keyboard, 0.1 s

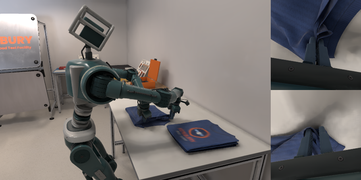R 257 541 1147, -10 96 26, 16 27 -95, 15. L 56 540 1095, 1 90 43, 48 38 -79, 4. Base. Camera 581, 0 28 96, 100 1 0

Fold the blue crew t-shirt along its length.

R> d1 r2 w1 k1 l1 L> x4
